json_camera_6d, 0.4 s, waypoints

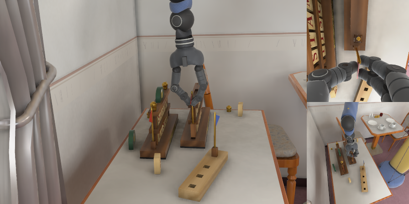R 126 -9 1245, 14 95 27, 97 -7 -25, 0, tips 0 -10 176, 15 9 177, -15 9 177. Base. Camera 541, -5 -95 -29
{"arm": {"position": [0.126, -0.009, 1.245], "rotation": [0.215, -0.293, 0.932, 0.967, -0.071, -0.245], "gripper": 0.000, "thumb": [0.000, -0.010, 0.176], "index": [0.015, 0.009, 0.177], "middle": [-0.015, 0.009, 0.177]}, "base": [0.000, 0.000, 0.000]}

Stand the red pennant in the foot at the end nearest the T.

{"arm": {"position": [0.128, -0.008, 1.246], "rotation": [0.206, -0.296, 0.933, 0.970, -0.062, -0.234], "gripper": 0.000, "thumb": [0.000, 0.008, 0.167], "index": [0.015, -0.004, 0.172], "middle": [-0.015, -0.005, 0.171]}, "base": [0.000, 0.000, 0.000]}
